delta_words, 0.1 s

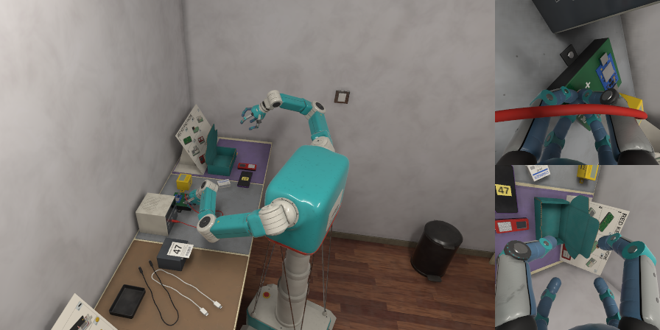R 15 929 1685, -64 74 22, -47 -60 65, 69, tips 0 -42 123, 41 0 123, 0 41 123, -41 0 123. L -291 1276 1412, -58 75 33, -81 -56 -16, 0, tips 0 10 123, 8 0 121, 0 1 117, -14 0 124. Base. Camera 1319, 1 59 81, 100 -2 0

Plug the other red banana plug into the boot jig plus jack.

R right 0 open 1t500499500i501500500m500501500r500500500 L down 6 near 2 tipnear 1t500486492i483500489m500509493r524500485 B500500500
